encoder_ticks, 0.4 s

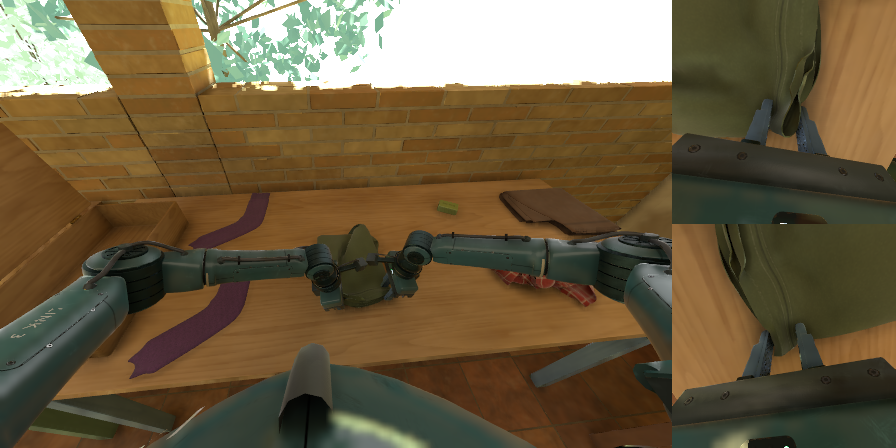R joints 67 46 -98 98 70 -57 -35, 450 -185 17, 11 17 -98, 99 2 11, 29. L joints 67 13 -101 86 64 -59 -11, 434 -46 17, 12 -24 -96, -99 0 -12, 30. Torso joints 455. Base. Head -5 42. Camera 112 -7 590, 74 -7 -67, -9 -100 0
2808,2575,933,3159,2841,1403,1648,29,2815,2195,904,3022,2775,1381,1922,30,455,0,0,2048,1990,2526

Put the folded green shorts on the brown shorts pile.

2808,2568,936,3143,2847,1406,1637,17,2815,2190,909,3001,2791,1382,1901,17,455,0,0,2048,1990,2526
